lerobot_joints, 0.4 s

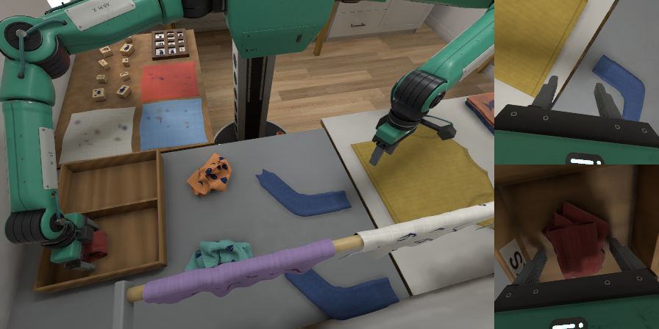R joints 89 64 -123 62 -73 61 -96, 585 -659 29, -1 -1 -100, -100 0 1, 102. L joints 104 42 -114 112 -96 72 -89, 564 195 182, 16 6 -99, 35 -94 0, 60. Torso joints 652. Base. Camera 826 -283 719, -50 15 -85, 24 97 3
{"right_j1.pos": 88.8, "right_j2.pos": 63.7, "right_j3.pos": -122.7, "right_j4.pos": 61.7, "right_j5.pos": -73.4, "right_j6.pos": 60.8, "right_j7.pos": -96.4, "right_grip.pos": 93, "left_j1.pos": 104.0, "left_j2.pos": 41.9, "left_j3.pos": -114.2, "left_j4.pos": 112.3, "left_j5.pos": -96.1, "left_j6.pos": 72.2, "left_j7.pos": -88.9, "left_grip.pos": 54, "t1.pos": 651.9, "forward.pos": 0.0, "left.pos": 0.0, "turn_left.pos": 0.0}

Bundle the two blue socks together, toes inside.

{"right_j1.pos": 92.4, "right_j2.pos": 65.4, "right_j3.pos": -122.4, "right_j4.pos": 64.4, "right_j5.pos": -75.7, "right_j6.pos": 63.6, "right_j7.pos": -94.8, "right_grip.pos": 92, "left_j1.pos": 104.0, "left_j2.pos": 41.9, "left_j3.pos": -114.2, "left_j4.pos": 112.4, "left_j5.pos": -96.2, "left_j6.pos": 72.2, "left_j7.pos": -88.9, "left_grip.pos": 54, "t1.pos": 651.9, "forward.pos": 0.0, "left.pos": 0.0, "turn_left.pos": 0.0}
